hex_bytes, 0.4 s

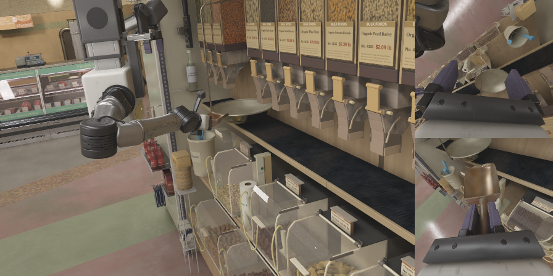R -47 410 1390, 40 39 83, 90 0 -44, 21. L -291 163 1999, -1 100 0, 47 0 88, 94. Base. Camera 995, -3 32 95, 99 10 0

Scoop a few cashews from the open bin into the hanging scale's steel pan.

800800800800800800FEB80080080080080080000067BD046E8
